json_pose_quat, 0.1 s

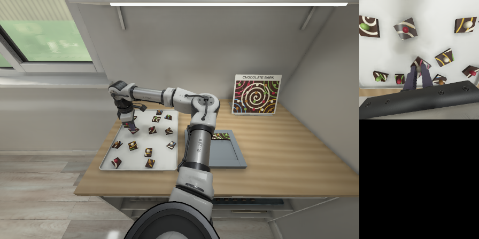R 741 175 65, 0 0 -100, -100 -6 0, 13. Base. Head -8 42. Camera 253 -11 534, 74 -11 -67, -14 -99 0
{"arm": {"position": [0.741, 0.175, 0.065], "rotation": [0.002, -0.728, 0.685, 0.001], "gripper": 0.013}, "base": [0.000, 0.000, 0.000], "head": [-0.142, 0.733]}

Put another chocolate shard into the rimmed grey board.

{"arm": {"position": [0.728, 0.138, 0.084], "rotation": [0.001, -0.632, 0.775, 0.003], "gripper": 0.008}}
